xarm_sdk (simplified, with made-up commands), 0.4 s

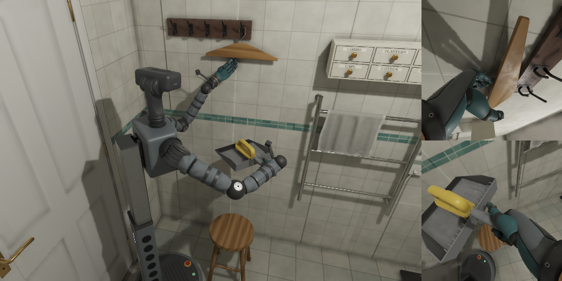R 488 -197 1051, -45 60 -67, 89 25 -37, 0, tips 64 96 80, 22 41 80, 5 38 65, -10 38 59, -24 37 54. L 622 258 1495, 57 -38 73, -69 -70 17, 75, tips 15 -2 125, 21 -92 125, 4 -92 125, -12 -92 122, -28 -94 107. Camera -278 -1067 1939, 42 74 -52, 87 -50 -1
right.set_servo_cartesian([487.8, -196.7, 1050.9, -150.7, -40.0, 85.7])
right.set_gripper_position(0)
right.move_thumb(64.2, 95.7, 80.3)
right.move_index(22.1, 41.0, 79.6)
right.move_middle(4.9, 37.7, 65.1)
right.move_ring(-10.0, 37.5, 58.8)
right.move_little(-23.7, 37.1, 54.2)
left.set_servo_cartesian([621.7, 258.4, 1495.2, 13.2, -41.3, 126.3])
left.set_gripper_position(665)
left.move_thumb(15.1, -1.8, 124.6)
left.move_index(21.0, -91.7, 125.3)
left.move_middle(4.1, -91.9, 125.3)
left.move_ring(-12.4, -92.2, 121.6)
left.move_little(-28.0, -93.8, 107.5)

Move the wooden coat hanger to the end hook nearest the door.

right.set_servo_cartesian([487.8, -197.6, 1052.0, -150.9, -41.0, 85.8])
right.move_thumb(64.0, 95.7, 80.5)
right.move_index(22.1, 39.5, 74.7)
right.move_middle(5.5, 41.0, 60.9)
right.move_ring(-10.8, 36.6, 58.1)
right.move_little(-23.6, 37.0, 54.9)
left.set_servo_cartesian([647.9, 244.4, 1530.6, 13.4, -41.4, 126.3])
left.set_gripper_position(669)
left.move_thumb(15.3, -1.4, 124.2)
left.move_index(21.0, -91.9, 125.1)
left.move_middle(4.1, -92.1, 125.3)
left.move_ring(-12.5, -92.0, 121.6)
left.move_little(-27.2, -94.0, 107.0)
